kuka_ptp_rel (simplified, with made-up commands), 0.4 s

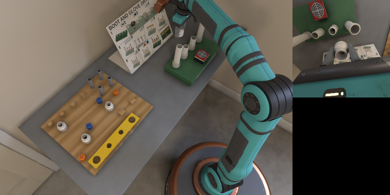R joints 17 8 87 0 85 -33, 707 -199 235, 0 1 -100, -27 96 1, 41. Base. Camera 156 432 989, 40 -30 -87, -60 -80 0

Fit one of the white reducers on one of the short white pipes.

PTP_REL {A1 6.40, A2 2.67, A3 -0.76, A4 0.00, A5 -1.92, A6 -6.40}
GRIP(30.9)
